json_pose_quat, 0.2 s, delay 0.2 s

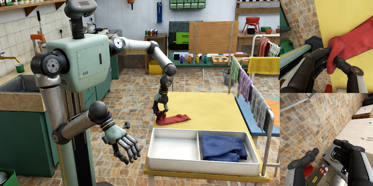R 579 -263 222, 66 0 -75, 75 0 66, 40, tips 0 -30 145, 23 28 147, 0 28 147, -23 28 147. L 282 409 70, -23 -5 -97, 95 20 -24, 7, tips 0 25 144, 23 3 146, 0 0 146, -23 3 145. Base. Camera 1162 -954 869, -56 74 -37, 81 59 -4
{"right": {"position": [0.579, -0.263, 0.222], "rotation": [0.252, 0.661, 0.661, 0.250], "gripper": 0.040, "thumb": [0.000, -0.030, 0.145], "index": [0.023, 0.028, 0.147], "middle": [0.000, 0.028, 0.147], "ring": [-0.023, 0.028, 0.147]}, "left": {"position": [0.282, 0.409, 0.070], "rotation": [0.075, -0.624, -0.772, 0.094], "gripper": 0.007, "thumb": [0.000, 0.025, 0.144], "index": [0.023, 0.003, 0.146], "middle": [0.000, 0.000, 0.146], "ring": [-0.023, 0.003, 0.145]}, "base": [0.000, 0.000, 0.000]}

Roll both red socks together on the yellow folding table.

{"right": {"rotation": [0.252, 0.661, 0.660, 0.251], "ring": [-0.023, 0.027, 0.146]}, "left": {"position": [0.292, 0.410, 0.070], "rotation": [0.113, -0.619, -0.765, 0.137], "gripper": 0.000, "thumb": [0.000, 0.020, 0.143], "index": [0.023, 0.004, 0.145], "middle": [0.000, 0.004, 0.145], "ring": [-0.023, 0.004, 0.144]}}
